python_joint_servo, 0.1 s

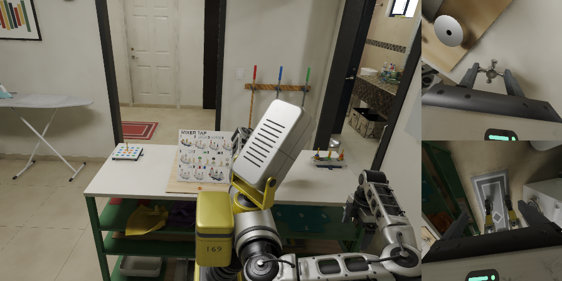R joints 108 13 -87 90 108 -97 79, 405 8 263, 0 0 -100, 0 -100 0, 110. L joints -18 97 -5 66 106 -72 95, 320 657 73, 0 0 -100, 86 52 0, 55. Torso joints 445. Base. Camera -107 -666 927, 3 90 -44, 100 -2 3
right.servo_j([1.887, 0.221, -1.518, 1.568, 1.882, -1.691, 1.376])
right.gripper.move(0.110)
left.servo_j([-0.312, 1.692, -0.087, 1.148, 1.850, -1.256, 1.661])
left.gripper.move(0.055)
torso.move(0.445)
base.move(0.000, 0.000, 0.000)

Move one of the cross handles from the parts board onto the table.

right.servo_j([1.887, 0.225, -1.518, 1.572, 1.880, -1.689, 1.376])
left.servo_j([-0.307, 1.693, -0.092, 1.155, 1.847, -1.254, 1.668])
left.gripper.move(0.047)
base.move(0.029, 0.000, 0.026)
